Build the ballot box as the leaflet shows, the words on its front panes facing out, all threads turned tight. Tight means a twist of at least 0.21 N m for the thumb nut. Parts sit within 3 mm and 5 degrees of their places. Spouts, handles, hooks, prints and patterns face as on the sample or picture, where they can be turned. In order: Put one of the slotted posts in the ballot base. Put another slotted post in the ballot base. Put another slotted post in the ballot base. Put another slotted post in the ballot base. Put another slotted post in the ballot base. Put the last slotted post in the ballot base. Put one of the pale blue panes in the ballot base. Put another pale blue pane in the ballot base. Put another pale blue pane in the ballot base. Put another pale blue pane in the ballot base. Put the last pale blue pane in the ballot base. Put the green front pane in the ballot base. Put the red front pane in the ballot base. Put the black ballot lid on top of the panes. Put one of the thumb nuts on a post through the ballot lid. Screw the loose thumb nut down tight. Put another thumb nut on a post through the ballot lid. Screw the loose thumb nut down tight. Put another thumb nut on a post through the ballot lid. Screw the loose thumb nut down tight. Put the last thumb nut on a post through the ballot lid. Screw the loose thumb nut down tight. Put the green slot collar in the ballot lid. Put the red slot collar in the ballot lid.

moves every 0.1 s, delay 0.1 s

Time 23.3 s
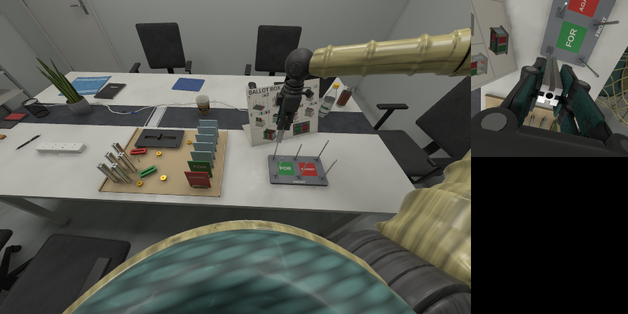C551 R550616387500600502493502400021e649530326 E485551

R500527500
R499527499
R499528499
R499527499e499510507
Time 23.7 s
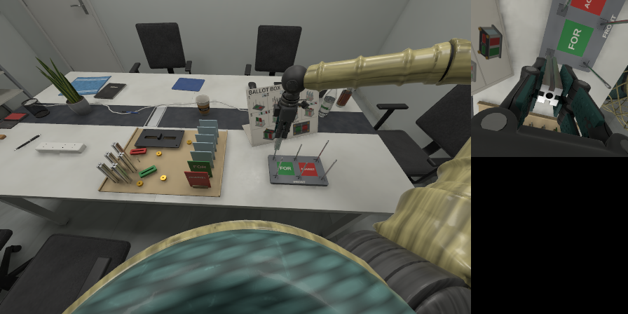C551 R550629387501600502494502400021e647532329 E485551

R500527500
R500526500
R499525500
R499520499
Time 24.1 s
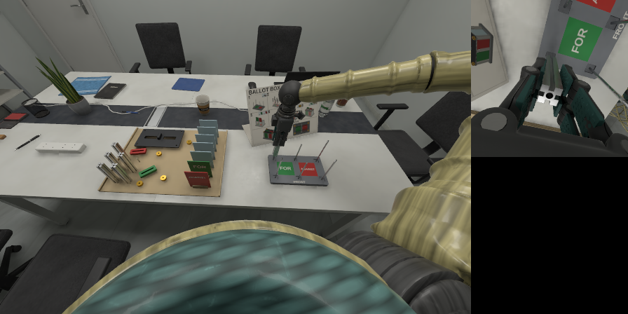C551 R550641387500600502494502400021e645536333 E485551

R500513499
R500509499
R500507500
hold
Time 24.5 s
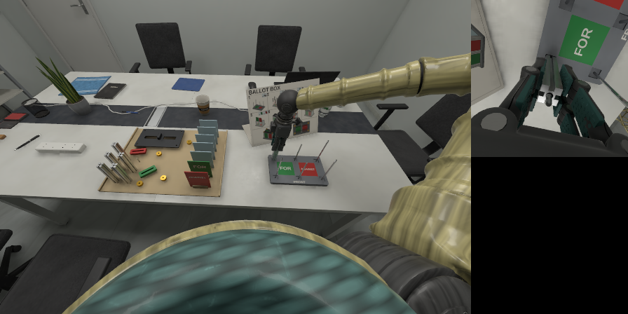C551 R550647387501600502494502400021e644537335 E485551

hold
hold
R499500499500500500521
hold
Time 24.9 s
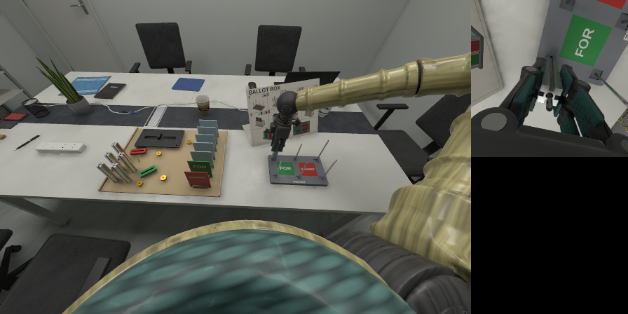C551 R550648387501600502494502400026e644537335 E485551

hold
R500499500
hold
hold
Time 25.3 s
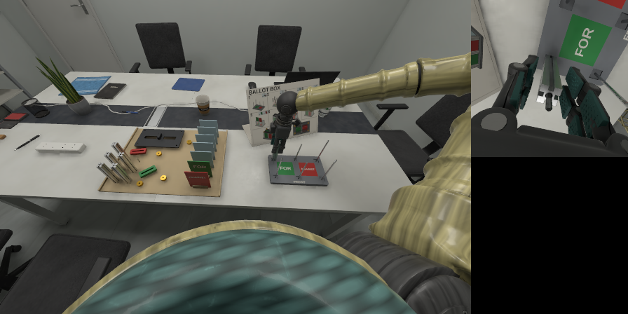C551 R550648387500600502494502400043e644537335 E485551

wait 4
R499494500e503503498
R499486500e505500495
R500474499
R499464499
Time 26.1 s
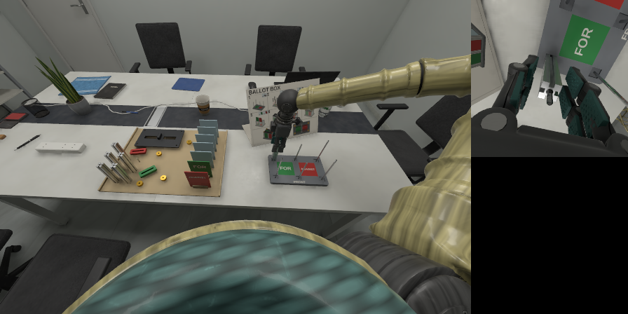C551 R550644387500600502494502400043e646536332 E485551

R497460499
R493462499e501489493
R484472499
R473484498
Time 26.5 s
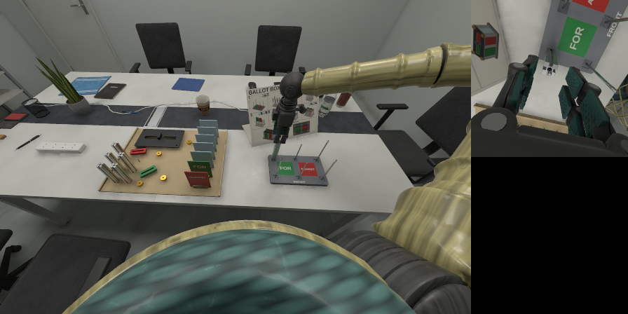C551 R548627387500600502493502400043e645531330 E485551

R460494496
R451499495e460481529
R448500495e458484530
R447501495e455485529
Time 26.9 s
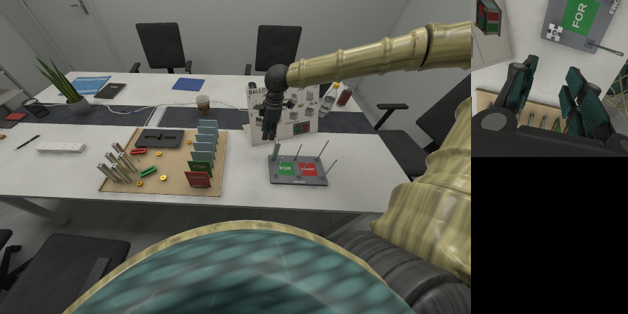C551 R530624386501600502494502400043e629522341 E485551

R447501494e453486527
R446501494e452488525
R445500495e451490523
R446500495e451492521
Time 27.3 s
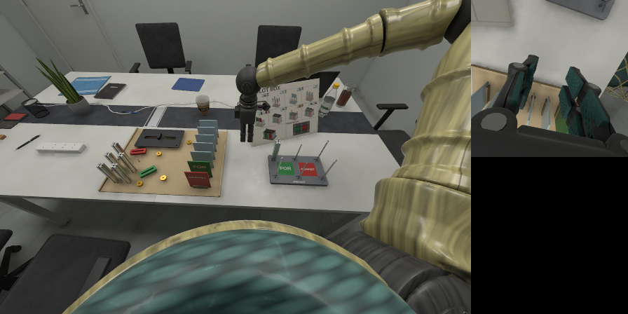C551 R506625383501600501494502400043e607516353 E485551

R447500495e451494519
R446500494e450495517
R446501494e450497516
R447501495e451499514
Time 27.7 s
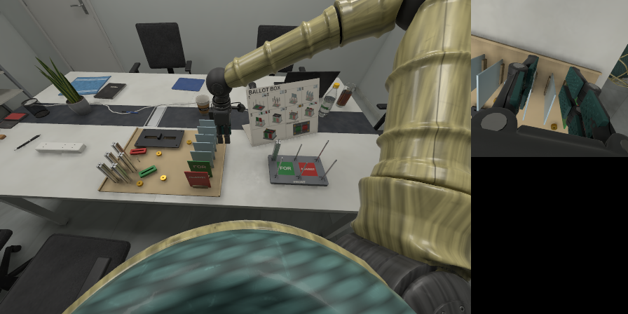C551 R483625381501600501494501400043e585513361 E485551

R448501496e451500511
R448501495e451501509
R447500495e451503508
R447500495e451504506
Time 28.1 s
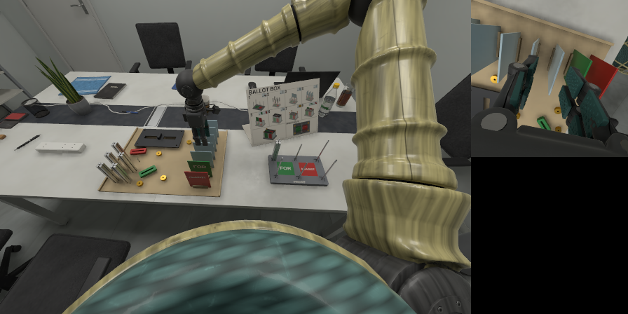C551 R460625379501600501494501400043e563514365 E485551

R446500495e451505504
R447501494e452507503
R447500494500499501500e452507501
R447500495e452508499
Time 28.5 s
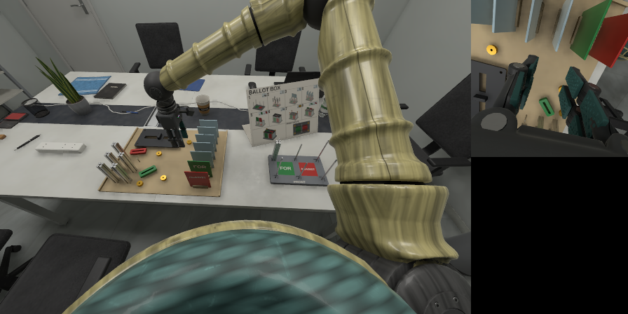C551 R436625376501600501494501400043e541516366 E485551

R447501495e453510497
R447501495500500500500e453512496
R447500495e453512494
R446500495e453512492
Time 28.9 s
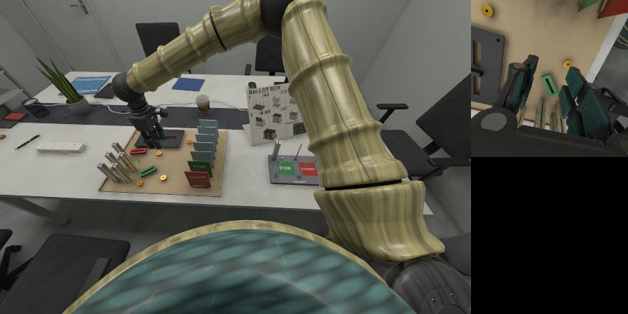C551 R413625374501600500494500400043e519522364 E485551

R447501495e455515491
R448501495e455516489
R450500495e457515487
R454501495e461515487
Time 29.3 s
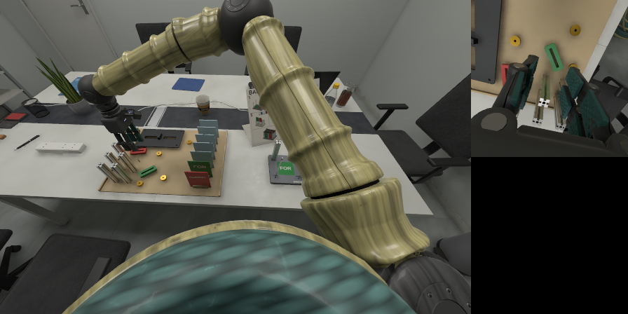C551 R390626372501600500495500400043e499529360 E485551

R463507496
R475512498
R487514500
R495512500
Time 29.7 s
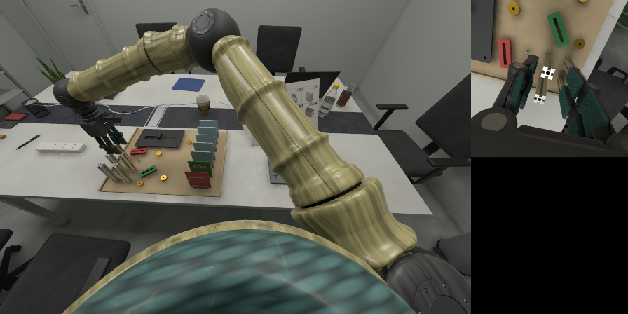C551 R375630370501600500494500400043e487535356 E485551

R499508500
hold
hold
hold
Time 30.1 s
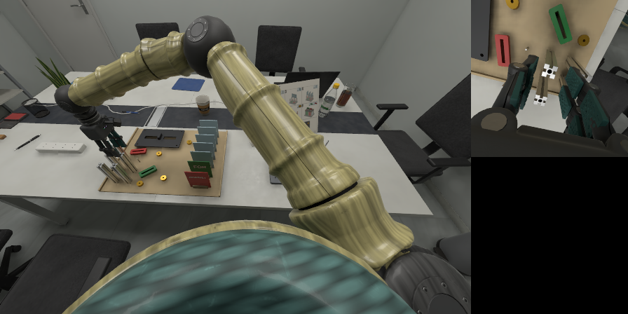C551 R374632371501600500494500400043e487536356 E485551

R501499500
hold
R502500499
hold
hold
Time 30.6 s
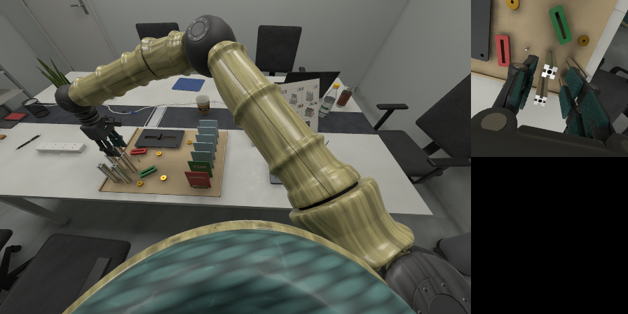C551 R375632370501600500494500400043e487536356 E485551

hold
R499504500
R499510501500500501500
R499518501e499513504
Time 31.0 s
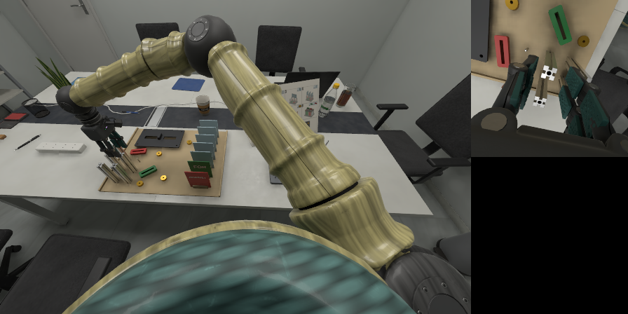C551 R375634371500600500494500400043e487537356 E485551

R500524500
R500526500
R500525500
R500519500
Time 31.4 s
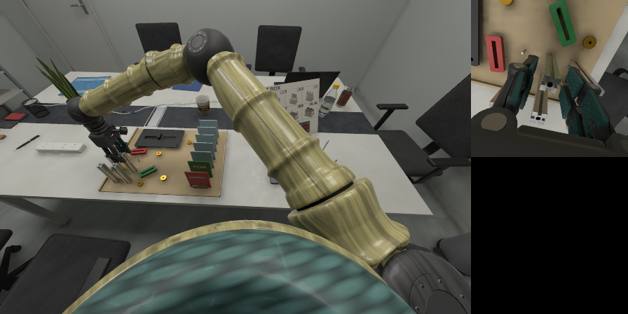C551 R375645371500600500494500400043e485543357 E485551

R500513500
R500506500
hold
hold
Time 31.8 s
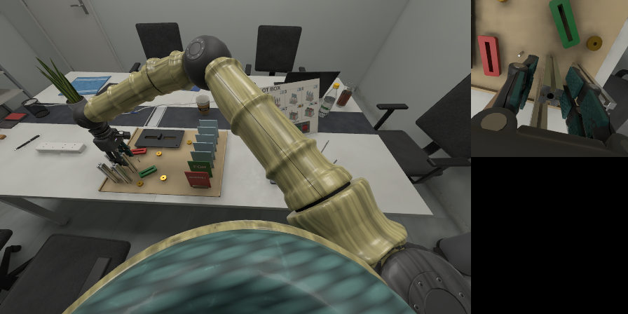C551 R375649371500600500494500400043e484545357 E485551

R501500500499500500460
R501500500499500500460
R500500500500500500462
hold
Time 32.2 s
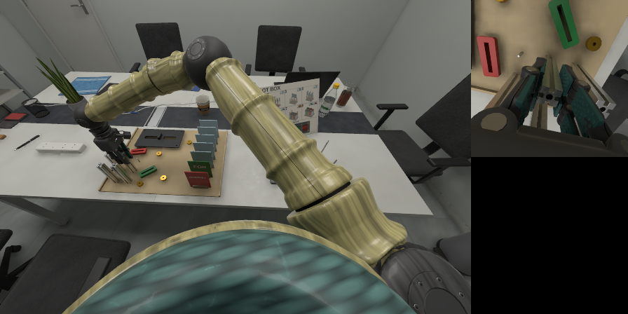C551 R375649371500600500494500400021e485545357 E485551

hold
hold
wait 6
R499496500
R499493500
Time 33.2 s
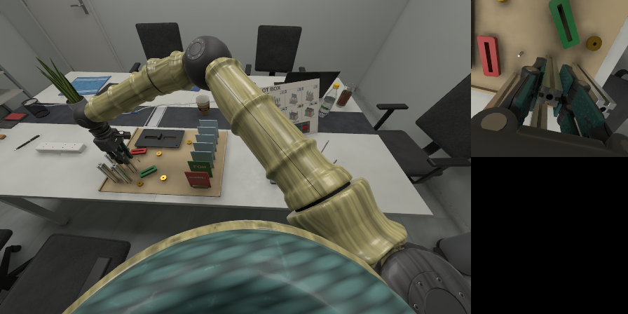C551 R375649371500600500494500400021e485545357 E485551

R500491499e502498501
R500491499
R500491500
R500491500
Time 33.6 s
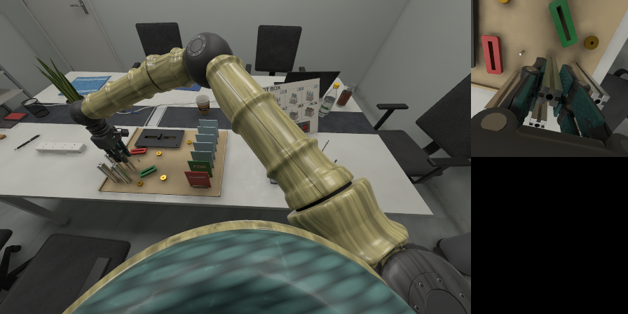C551 R374645371500600500494500400021e485543357 E485551

R500491500
R500490500
R500489500
R500486500
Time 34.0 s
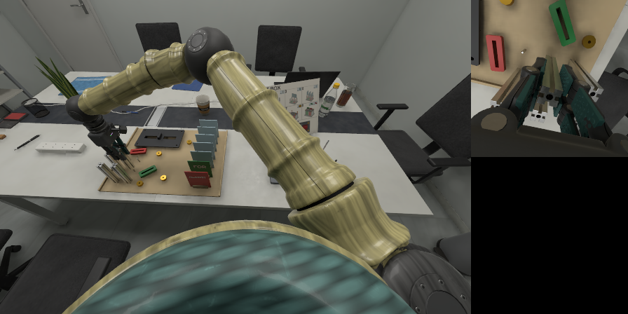C551 R375641371500600500494500400021e486541357 E485551

R500477499e504489499
R500466499e506485499
R501455500e507479497
R502449500e509474495
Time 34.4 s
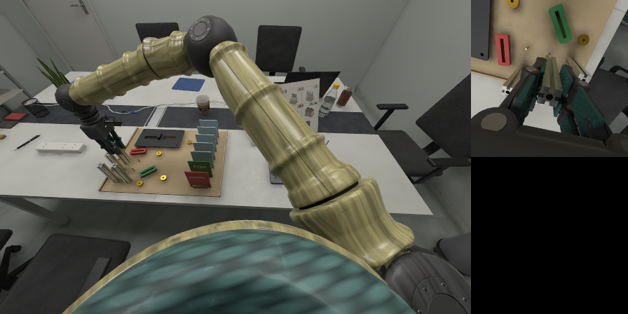C551 R375626371500600500494500400021e489533356 E485551

R509449499e515471496
R518451499e522470499
R529458499e532471503
R539467498e540472506
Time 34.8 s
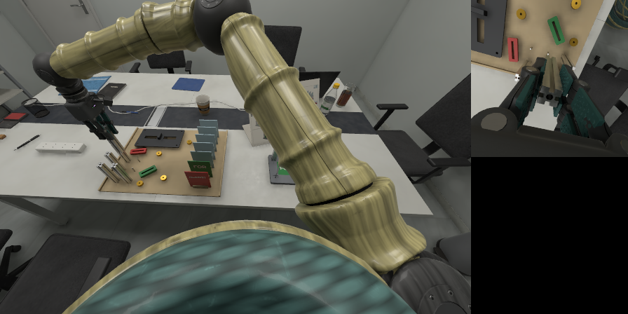C551 R382606370499600500495500400021e498520356 E485551

R547480497e546476508
R552489497e549480508
R554496497e550484508
R555499497e550486507
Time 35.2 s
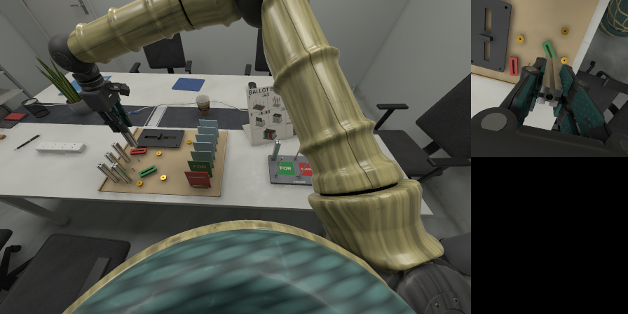C551 R404599369499600500495500400021e520510359 E485551

R555501497e550489506
R554501497e550490504
R554500497e550491502
R554500497e551493500
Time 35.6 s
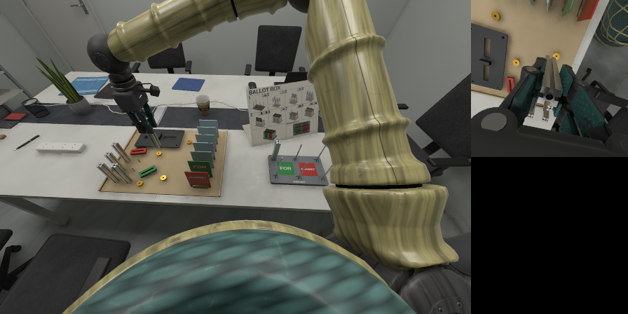C551 R427600367499600500495500400021e542506360 E485551

R554500497e551495498
R555501496e551496496
R555501497e551497495
R554501497e552498493
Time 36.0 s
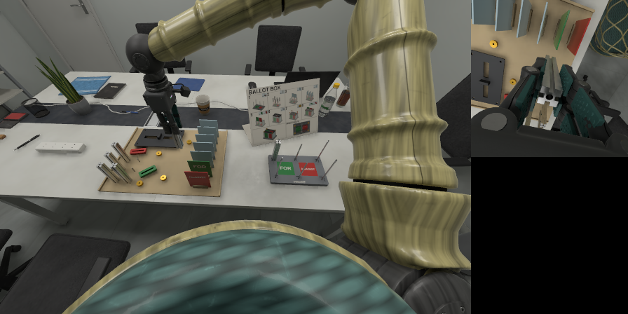C551 R451599366499600500495500400021e565503358 E485551

R554500497e552501491
R554500496e553503490
R554501496e553504488
R553501497e553506486
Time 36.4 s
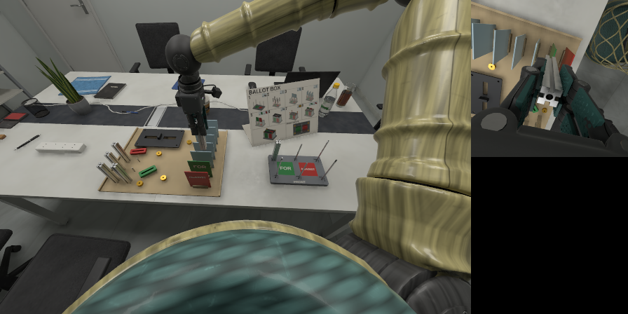C551 R474599364499600501495501400021e588504354 E485551

R553501496e554509483
R554500496e554510480
R555500497500499499500e554513478
R554500497e554516477
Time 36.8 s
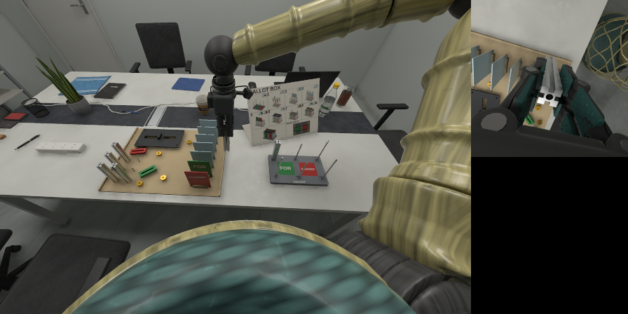C551 R498599363499600501495501400021e612509345 E485551

R554501496e554519475
R554500496e553521472
R554500496e552525469
R553500497e549529468
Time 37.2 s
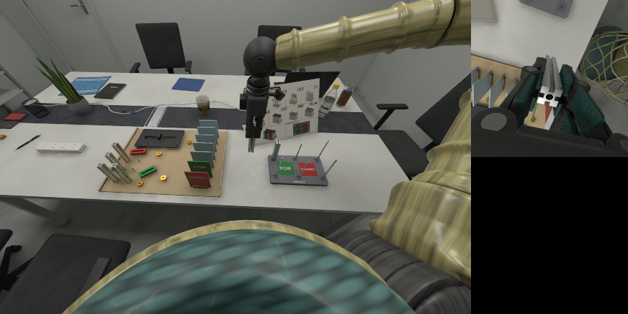C551 R522599361499600501495501400021e636519332 E485551

R552501497499500499500
R550501497
R542502497
R532503498
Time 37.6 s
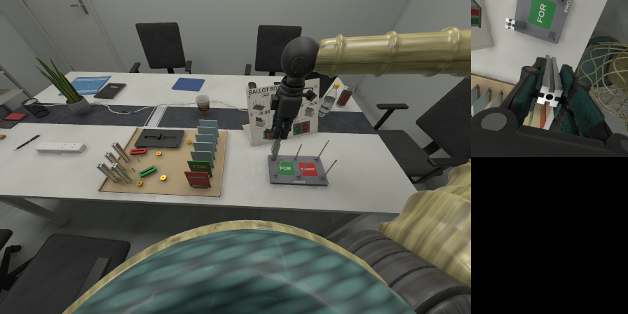C551 R543600360499600500495500400021e655533318 E485551

R518507499
R508510500
R502507500
hold
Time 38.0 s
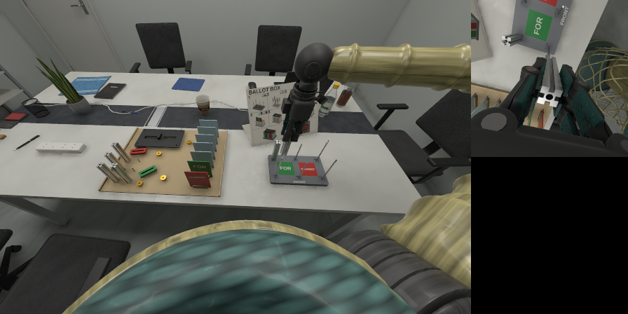C551 R548603359500600500495500400021e659538314 E485551

hold
R500504500
R501509501501500500500
R501512501e503509501
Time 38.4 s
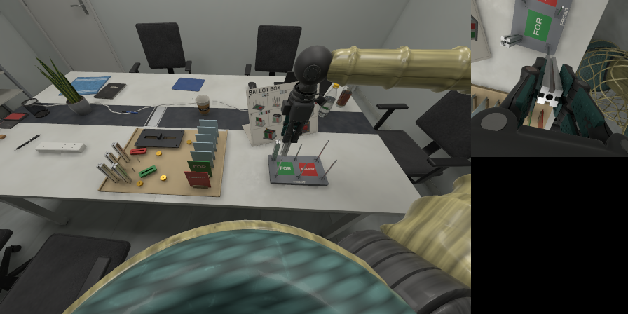C551 R549605360500600501495501400021e660538315 E485551

R500512500
R499511500
R499509500
hold
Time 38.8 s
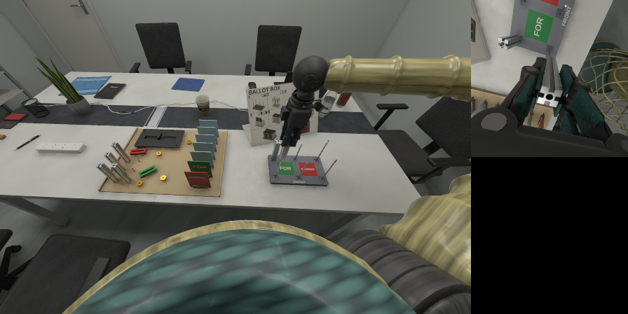C551 R549610360500600501495501400021e660541316 E485551

hold
hold
R500500500
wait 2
R499500500
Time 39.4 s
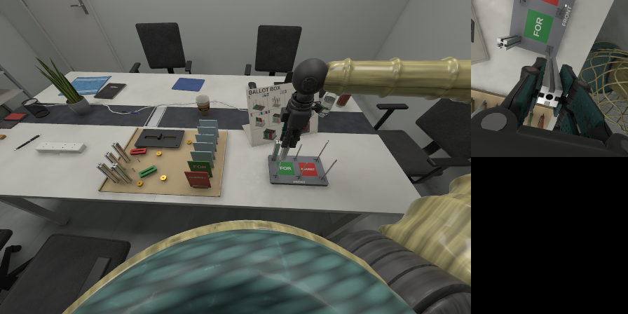C551 R549610360500600501495501400021e660541315 E485551

hold
hold
hold
R500504500
R500510500
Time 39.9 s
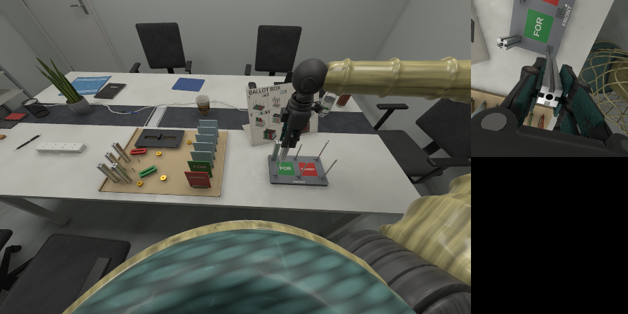C551 R549611360500600501495501400021e660541316 E485551

R499518500
R499524500
R500527499
R500528499
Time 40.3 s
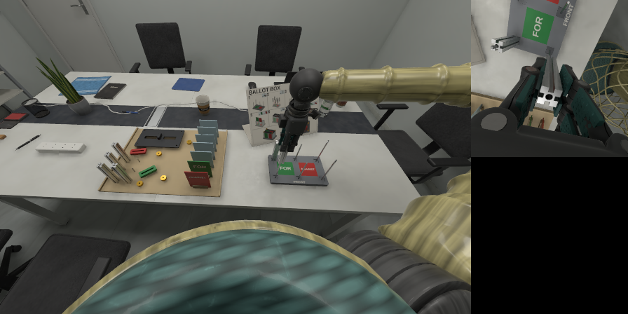C551 R549620360500600501495501400021e659543318 E485551

R500527499
R500527500e499511506
R499527500e499511507
R500527500e497507507
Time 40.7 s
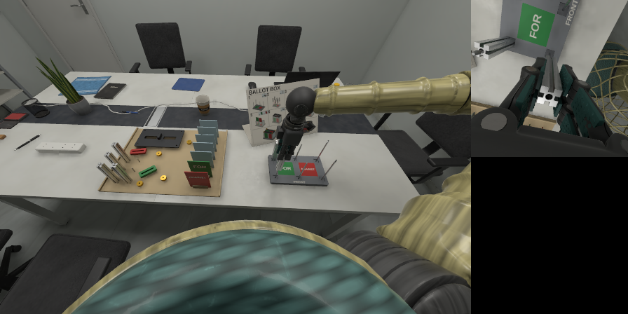C551 R549632360500600501495501400021e658547321 E485551

R500526500e498504506
R500525500
R500520500500500500500
R500514500
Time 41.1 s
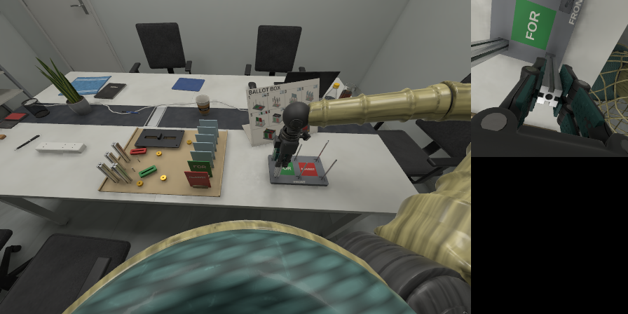C551 R549644360500600501495501400021e657548324 E485551

R500509500
R500507500
R500503500
hold
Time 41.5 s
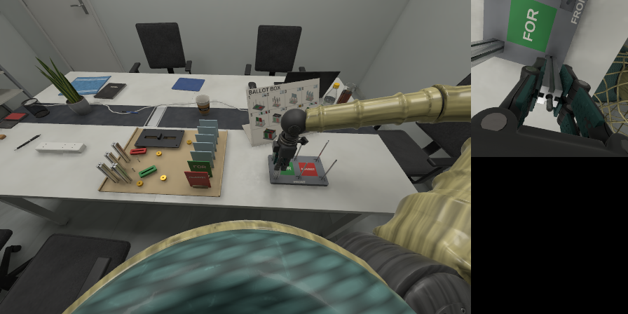C551 R549648360500600501495501400021e656549325 E485551

hold
R500500500500500500521
hold
hold
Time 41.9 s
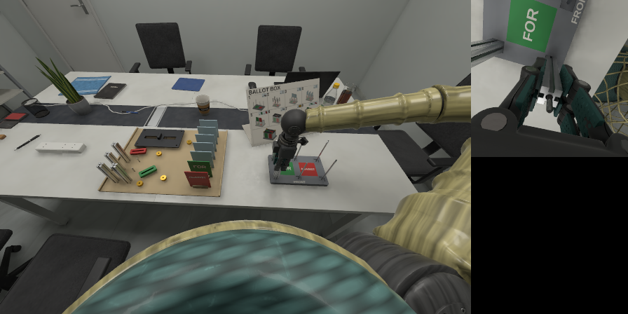C551 R549648360500600501495501400026e656549324 E485551

hold
hold
hold
hold
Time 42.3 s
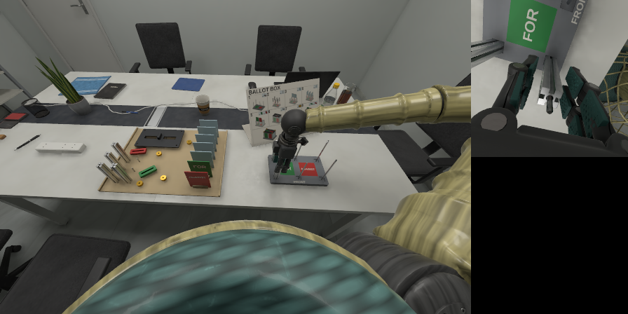C551 R549648360500600501495501400043e656549324 E485551

hold
hold
R499499499
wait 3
R499494500
R499486500
